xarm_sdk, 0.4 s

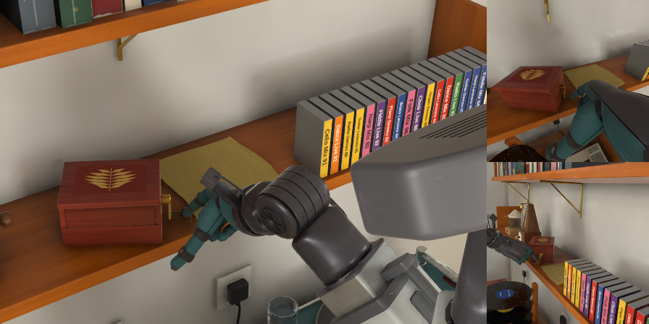R 275 527 36, -13 66 -74, 99 14 -5, 65, tips 15 -10 122, 16 104 118, 6 36 87, -9 32 78, -19 33 71. Camera -572 284 752, 81 15 -56, 20 -98 1
arm.set_servo_cartesian([274.7, 526.9, 35.5, -176.4, -41.8, 95.8])
arm.set_gripper_position(594)
arm.move_thumb(15.0, -10.0, 122.0)
arm.move_index(16.0, 103.6, 118.3)
arm.move_middle(6.5, 36.5, 86.7)
arm.move_ring(-8.7, 31.6, 78.1)
arm.move_little(-18.5, 32.5, 70.6)

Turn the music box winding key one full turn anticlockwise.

arm.set_servo_cartesian([292.0, 529.9, 19.6, -176.3, -41.7, 95.7])
arm.set_gripper_position(590)
arm.move_thumb(14.8, -9.7, 122.0)
arm.move_index(15.4, 102.6, 118.7)
arm.move_middle(6.2, 36.5, 87.3)
arm.move_ring(-8.8, 31.4, 78.5)
arm.move_little(-18.0, 32.8, 70.6)
